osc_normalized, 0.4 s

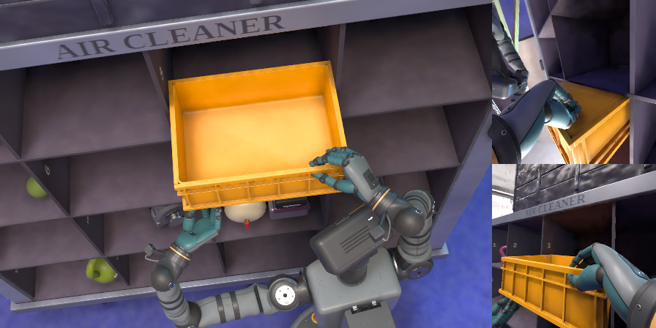R 172 70 504, 51 75 -42, 68 -5 74, 3, tips 15 40 124, 20 65 125, 4 51 125, -12 53 122, -26 75 109. L 249 333 362, 65 -31 69, -18 82 54, 0, tips 13 -40 123, 21 -49 125, 4 -49 125, -13 -52 122, -27 -53 109. Camera -416 265 1787, 45 -3 -89, -23 -97 -8

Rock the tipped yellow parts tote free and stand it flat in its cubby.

[0.385, -0.058, 0.003, 0.000, 0.000, 0.000, 1.00, 0.000, -0.142, 0.062, -0.003, 0.082, 0.024, -0.005, 0.044, 0.020, 0.000, 0.000, 0.000, 0.022, 0.023, -0.006, 0.061, -0.044, -0.021, -0.026, 0.188, -0.049, 1.00, 0.000, 0.000, 0.000, 0.000, 0.000, 0.000, 0.000, 0.000, 0.000, 0.000, 0.000, 0.000, 0.000, 0.000, 0.000]
